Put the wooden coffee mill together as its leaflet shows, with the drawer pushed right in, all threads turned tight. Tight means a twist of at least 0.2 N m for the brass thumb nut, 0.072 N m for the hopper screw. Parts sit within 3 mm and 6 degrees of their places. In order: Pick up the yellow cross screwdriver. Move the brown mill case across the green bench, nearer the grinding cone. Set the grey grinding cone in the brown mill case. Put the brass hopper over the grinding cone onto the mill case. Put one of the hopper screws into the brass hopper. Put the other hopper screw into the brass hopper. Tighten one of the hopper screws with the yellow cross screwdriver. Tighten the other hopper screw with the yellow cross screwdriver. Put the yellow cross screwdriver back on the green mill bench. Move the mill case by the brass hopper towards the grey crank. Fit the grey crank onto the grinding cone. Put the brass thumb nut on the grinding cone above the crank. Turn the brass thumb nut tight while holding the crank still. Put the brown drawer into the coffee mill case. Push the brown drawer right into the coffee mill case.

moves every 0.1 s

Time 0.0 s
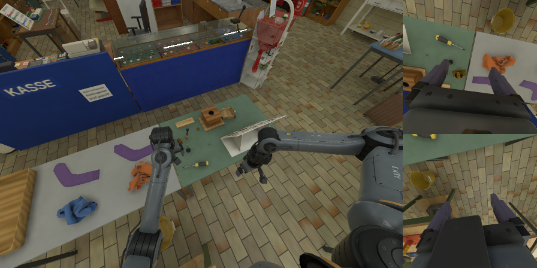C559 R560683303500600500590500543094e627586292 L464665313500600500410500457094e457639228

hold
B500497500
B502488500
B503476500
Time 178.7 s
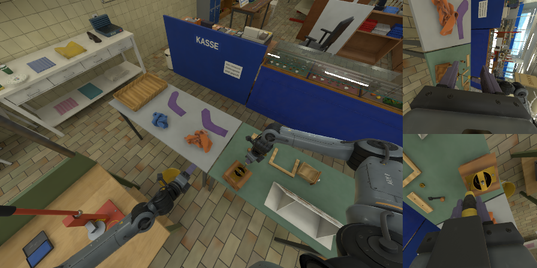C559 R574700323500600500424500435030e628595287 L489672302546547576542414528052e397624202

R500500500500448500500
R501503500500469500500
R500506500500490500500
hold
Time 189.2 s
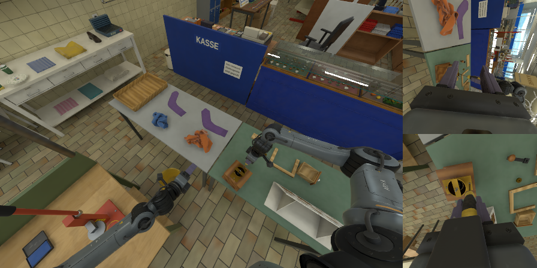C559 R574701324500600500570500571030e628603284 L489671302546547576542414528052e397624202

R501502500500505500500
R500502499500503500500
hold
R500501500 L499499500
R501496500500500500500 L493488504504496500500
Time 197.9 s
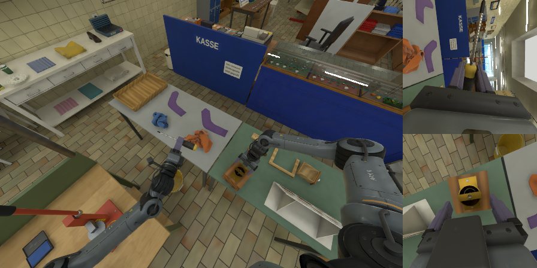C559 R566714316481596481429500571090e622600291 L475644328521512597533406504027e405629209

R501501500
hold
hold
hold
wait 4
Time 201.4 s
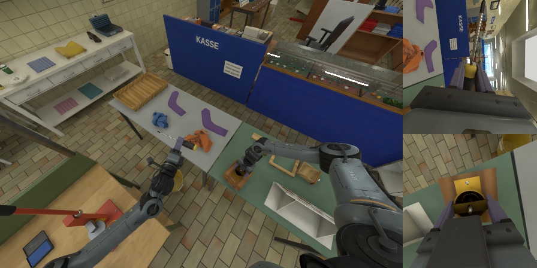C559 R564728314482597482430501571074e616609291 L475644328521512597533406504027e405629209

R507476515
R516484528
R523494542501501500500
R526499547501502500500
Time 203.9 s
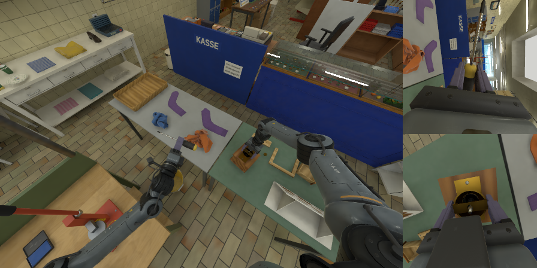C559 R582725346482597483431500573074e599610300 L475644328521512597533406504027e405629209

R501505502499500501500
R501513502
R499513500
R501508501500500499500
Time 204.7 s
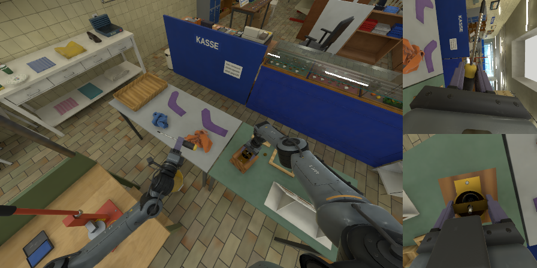C559 R582732346481597482432500573074e585617300 L475644328521512597533406504027e405629209

Re500500500
Re501499500
Re501499500
Re501499500
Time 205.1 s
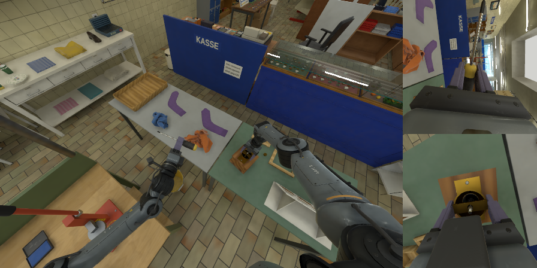C559 R582732346481597482432500573074e585617300 L475644328521512597533406504027e405629209

Re500499500
R500496501
hold
hold
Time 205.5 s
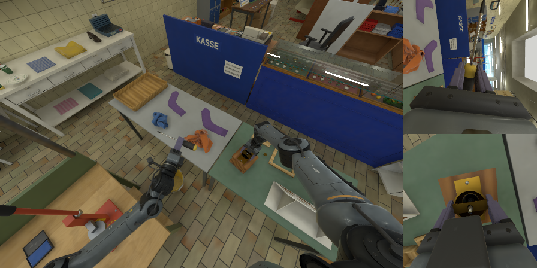C559 R582732346481597482432500573074e586617300 L475644328521512597533406504027e405629209

hold
R501500502500500500516
hold
hold
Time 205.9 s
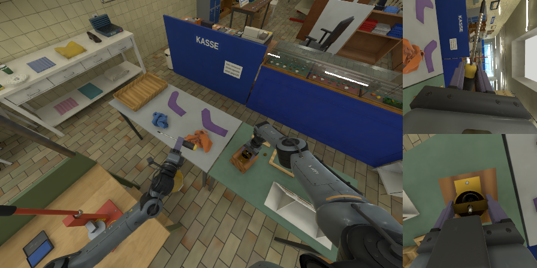C559 R582733346481596482432500573074e585617300 L475644328521512597533406504027e405629209

hold
hold
hold
hold
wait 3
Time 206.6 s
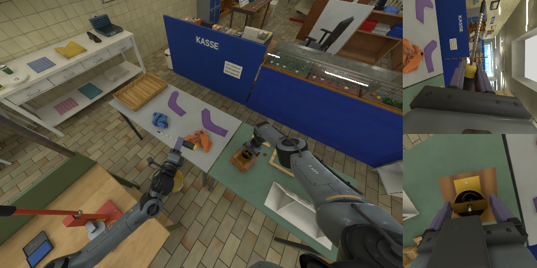C559 R582732346481597482432500573090e585617300 L475644328521512597533406504027e405629209

R500500499
hold
R500500499
hold
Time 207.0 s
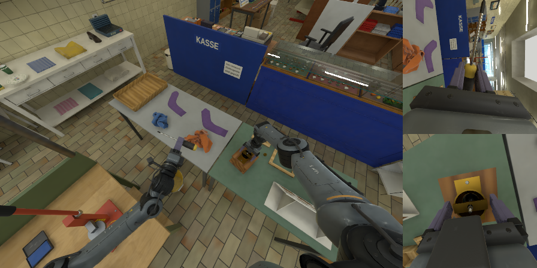C559 R582732346481597482432500573090e586617300 L475644328521512597533406504027e405629209

hold
R502490500 L498505499495504496500
R503478501 L496512497490509492500
R504470503501501499500 L492521495483512488500
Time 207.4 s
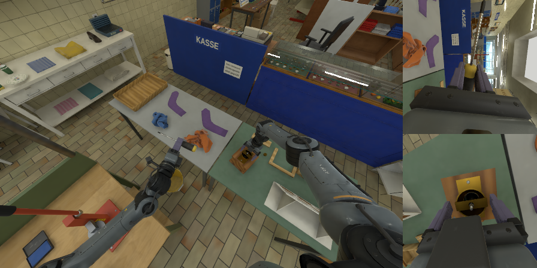C559 R583728346481597482432500573090e594613300 L474647328528517595527404509027e401626207

R501467499503500499500 L487529491477513487500
R500465493505500500500e554479482 L482533487476508489500
R499463490506500500500e550483476 L481534485476502493500
R498460487508500499500e547483472 L480536483475498497500
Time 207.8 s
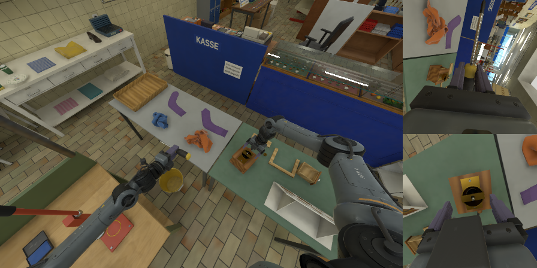C559 R583712343483598489432496573090e617604293 L467661322543542580514409540027e394619205

R496452486510500499500e546473471 L474541480473493501500
R497446484511500499500 L470547476471489504500
R497448484510499499500 L470548473471487507500
R496454484509499500500 L469546472471485510500
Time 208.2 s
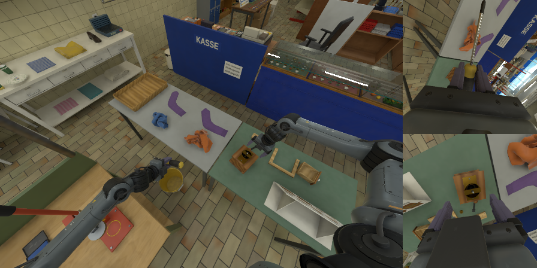C559 R582690337486599506432486572090e635589282 L455680312530574561507435575027e393616207

R496462487508500500500 L469545472472484511500e510497524
R498470490506500500500 L471543471473485511500
R498479493503499500500 L472540471474486510500
R498487495502500500500 L474538472475488508500
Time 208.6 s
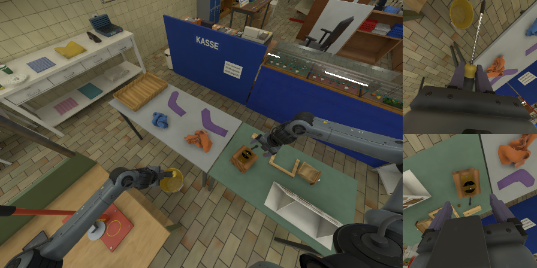C559 R581676332486598515431479570090e641578276 L442699299506595529494471595027e398616217

R499495498501500500500 L479532476479491506500
L484525481483493503500
R500500500 L490518487488495501500
L493510492492497500500
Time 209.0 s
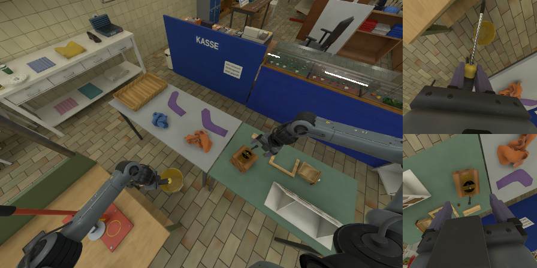C559 R581674332486598516431479569090e642577276 L434711290499600504484496599027e405618225

L497504496
hold
hold
B500500499
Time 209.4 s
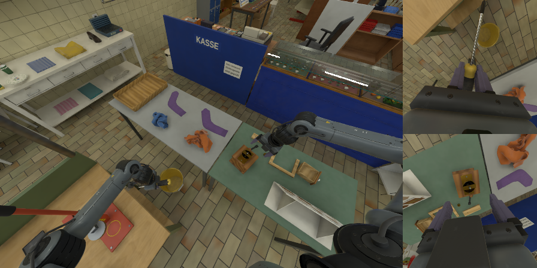C559 R581674332486598516431479569090e642577276 L433712289500600500483500598027e406618226

B500500494
B500500485
B500500476
B500500467
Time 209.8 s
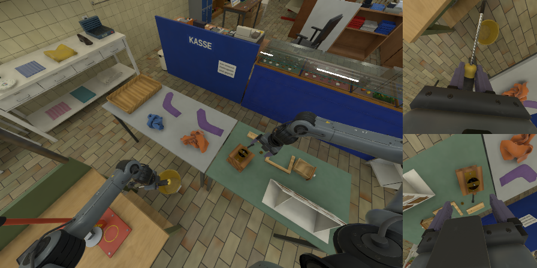C559 R581674332486598516431479569090e641577277 L433712289500600500483499598027e406618224

B500500458
B500500450
B499501444
L500500500 B499501438
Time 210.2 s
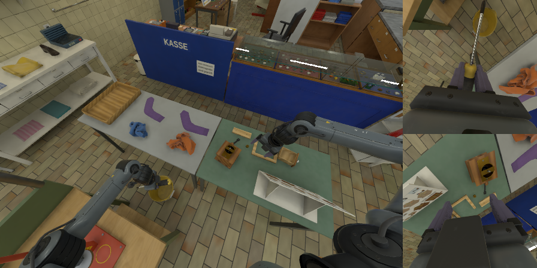C559 R581674332486598516431479569090e640577279 L433712289500600500483500598027e406618223

B500500433
B500500428
B500500424
B500501422
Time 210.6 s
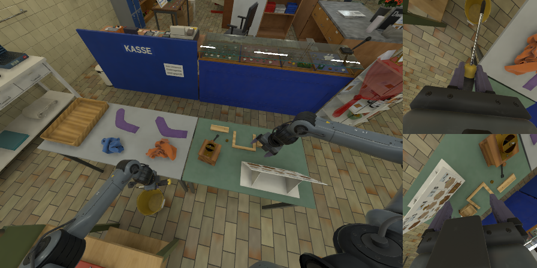C559 R581674332486598516431479569090e639577279 L433712289500600500483500598027e405618222

B500501422
B499500422
B499500422
B500500424
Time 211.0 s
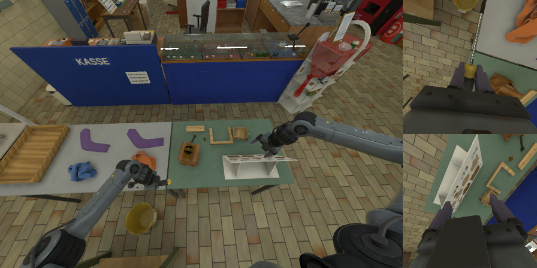C559 R581674332486598516431479569090e639577279 L434712289500600500483500598027e405618222

B500500428
B500501433
B500501438
B500500444
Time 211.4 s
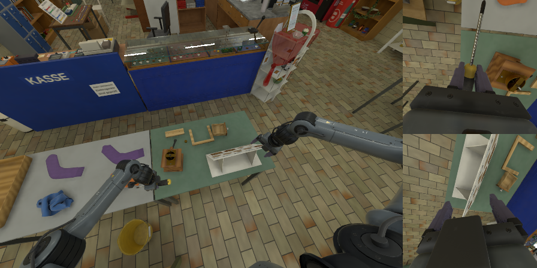C559 R581674332486598516431479569090e640577278 L433712289500600500483500598027e406618223

B499500450
B499500458
B500500467
B500500476
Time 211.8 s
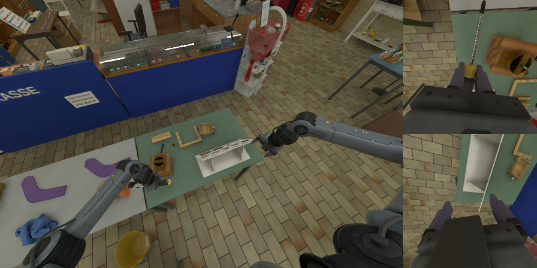C559 R581674332486598516431479569090e641577277 L433712289500600500483499598027e406618225

B500500484
hold
hold
hold
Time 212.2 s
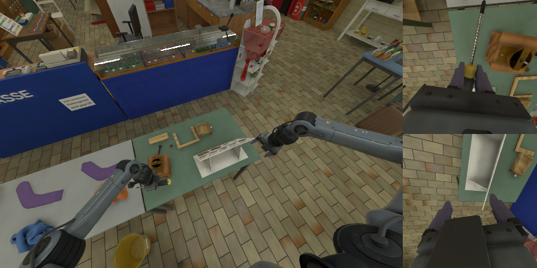C559 R581674332486598516431479569090e642577276 L433712289500600500483499598027e406618226

hold
hold
R500501500 L500501500
R500505500e500505500 L500505500e500505500
R500511500e500511500 L500510500e500511500
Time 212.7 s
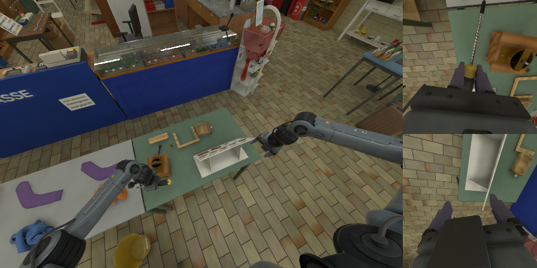C559 R581675332486598516431479569090e642576276 L433713289500600500483499598027e406617226

R500516499e500516500 L500516500e500517500
R500520500e500520500 L500520500e500520500
R500525500e500523500 L500525500e501522500
R500526500e499523501 L500526500e502522500
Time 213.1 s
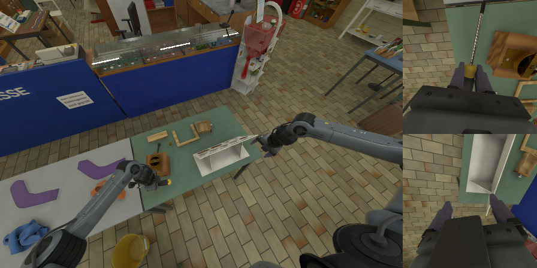C559 R581676332486598516431479570090e641576276 L433714289500600500483499599027e407617226

R500521500e500520500 L500521500e500520500
R500520500e500520500 L500519500e499520500
R500521500e500521500 L499520500e500521500
R500521500e500521500 L500521499e500521500
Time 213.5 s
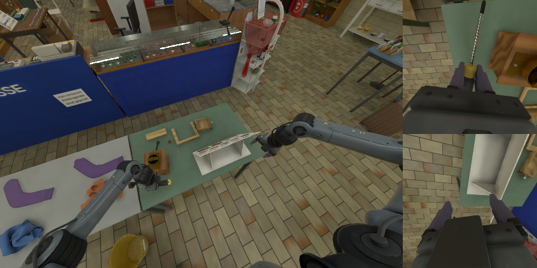C559 R581676332486598516431479570090e641576276 L433714289500600500483500598027e407617226

R500520500e500520500 L500520500e500520500
R500518500e500519500 L500518500e500519500
R500519499e500519500 L500519500e500519500
R500519500e500520500 L500520500e500520500
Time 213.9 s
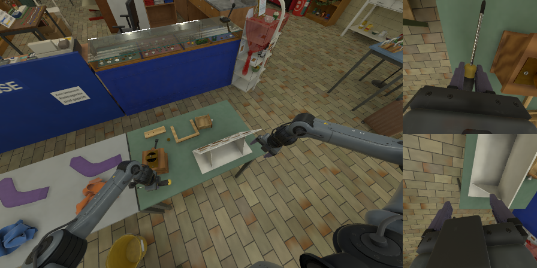C559 R581676331486598516431479570090e641576276 L433714289500600500483499598027e407617226

R500519501e500520500 L500519500e499520500
R500521500e500521500 L500520500e499521500
R500521500e500521500 L499521500e500521500
R500520500e500520500 L500520500e500520500
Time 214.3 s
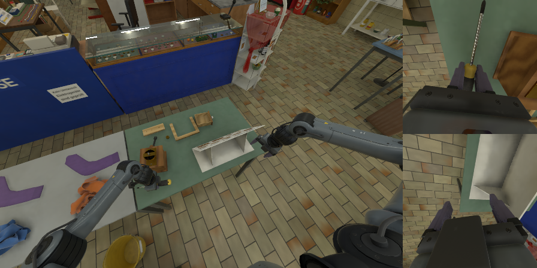C559 R581676332486598516431479570090e641576276 L433714289500600500483500598027e407617226

R500519500e500519500 L500518500e499519500
R500515500e501518499 L500514500e498518500
R500509500e501513499 L500509500e498514500
R500504500 L500504501
